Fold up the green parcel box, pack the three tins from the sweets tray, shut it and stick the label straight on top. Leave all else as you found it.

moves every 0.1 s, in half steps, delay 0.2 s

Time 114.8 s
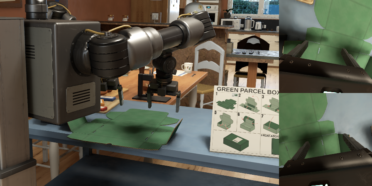C513 R530605640505594534596505471110e546518564 L469606661514594532596495472110e409510654

R537562617534502489500 L528560609535500491500e516574507
R537574612535502491500 L530574611535500491500e516594507
R535572605532500489500 L528574605533498491500e509598505
R524550572523500493500e459578522 L518552573523498493500e505572502
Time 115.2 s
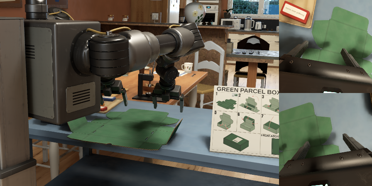C513 R537614663512585552596505471110e538532572 L473614682519584550596496471110e411522655

R511522532513500495500
L501504504
hold
L501500497
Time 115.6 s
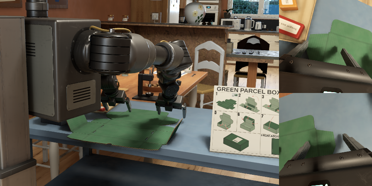C513 R541623675515577562596504472110e533542575 L476623694521577560596496472110e412531655

hold
hold
R499502498 L500504500
R499500496
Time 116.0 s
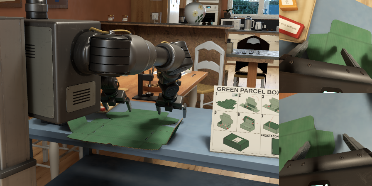C513 R541622675515577562596504472110e533542574 L476623694521577561596496472110e412531655

hold
L500502500
L500502500
hold
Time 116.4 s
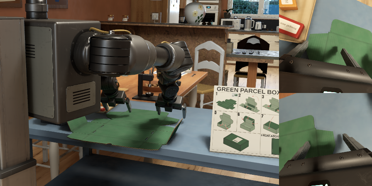C513 R541622674515577562596504472110e533542574 L477623694521577561596496472110e412532655

L503510501501502502500
L507530502502506506500
L508542503503506507500e516536492
L505528502502504506500e510526494
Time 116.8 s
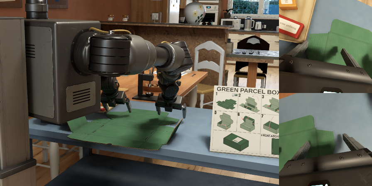C513 R541622674515577562596504472110e533542574 L477624694521577561596497471110e413533654

L510514498e507520495
R503502503500502500500 L521514494e510520494
R506506504500504500500 L534514489
R508504503500506500500 L544514485
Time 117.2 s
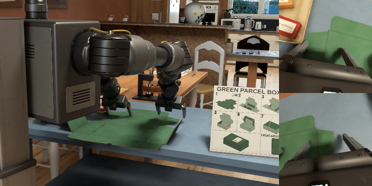C513 R540622674515576563596504472110e533542574 L478627694520576562595500469110e415537653

R509504501 L542514486
L529514486
L511506496
L498486501
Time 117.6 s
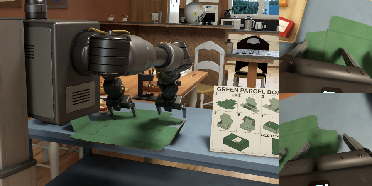C513 R542622674517576562595504469110e533542575 L484627692520576562595500469110e420539651

R500502504 L481472507497500497500
L462466517497500493500
R497496499 L453478518497500493500
L466488513
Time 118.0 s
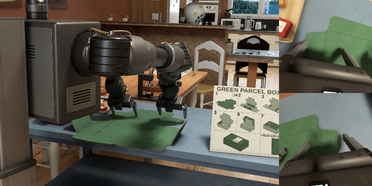C513 R542623674517577562595504469110e533542575 L483624693521576561595499469110e415535653

hold
hold
hold
hold
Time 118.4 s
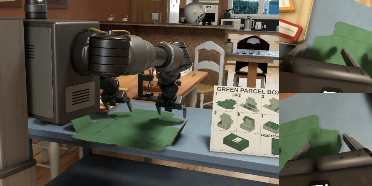C513 R542622674517576562595504469110e533542575 L478622695523576560595496469110e410534656

L498500501
R498498501
R499496498
R499496498
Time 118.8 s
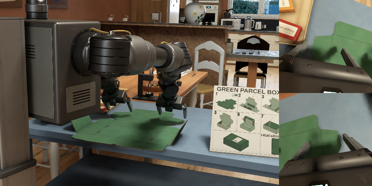C513 R542622674517576562595504469110e533542575 L478622695523576560595496469110e410534656

hold
hold
hold
R500504500 L500504500
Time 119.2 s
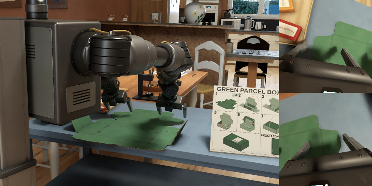C513 R542622674517576562595504469110e533542574 L478622695523576560595496469110e410534656

R502520499500502500500 L503518503500502500500
R504536499500504500500 L506534504
R502536499 L506534504500502500500
R498524501 L506524500
R486510503 L513510495
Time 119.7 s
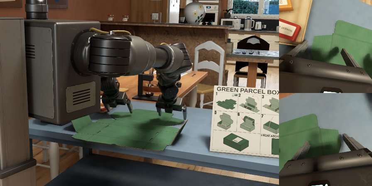C513 R542626674518577562594504467110e531546575 L479627696523577560595496468110e411537655

R477504507 L522508491
R480502508 L524506491
R488500507 L519502495
R491486504 L517490495
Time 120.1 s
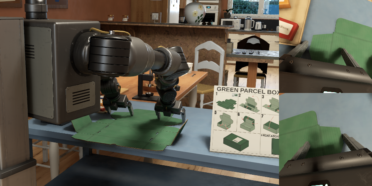C513 R540628675519576562594503467110e529547576 L480628695523576561595498468110e414538654

R486470503 L517474493
R479458506 L519460493
R477460507 L516460492
R496482500 L499480498
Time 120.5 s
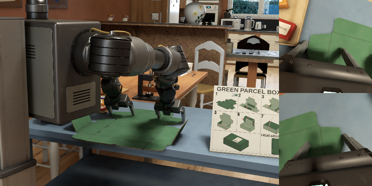C513 R540625675520576561594503466110e531543576 L481625695522576561595498468110e414536654

R517510493 L481508505
R525536492 L475534508e478514509
R514542497 L487544505e491522504
R494532502 L506530498e510520494
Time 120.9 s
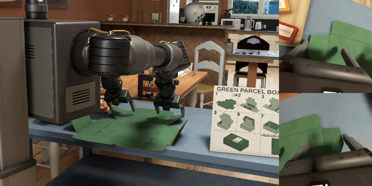C513 R541623674519577562594504467110e532544575 L480623696523576560595496468110e411536655

R485512506 L515512494e516512492
R483500505 L519504493e513504495
R488494503499500503500 L517498493497502497500e506498498
R494478502500500506500 L515480494496502491500
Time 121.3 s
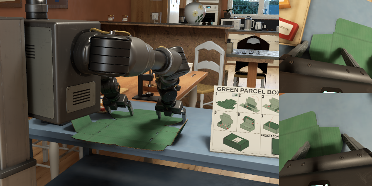C513 R540628675518576562594504467110e530547576 L480628696523576561595497468110e413538654

R491460504504500511500 L517460493495502487500
R481446507506498515500 L519446493494500485500
R473444508506498515500 L524444491493500483500
R466450511504498516500 L530450488493500483500
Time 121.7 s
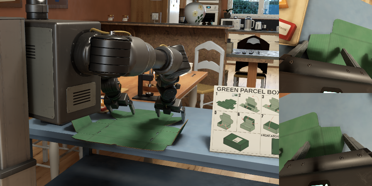C513 R540623675516576563594508467110e533543574 L482624695526576559594492468110e411534656

R464458512504500516460 L534458489496502484460
R471474509504500511460 L528472489496502489460
R485490506502498506460 L517488493498502494460
R496498501501498502460 L506496498499500498460
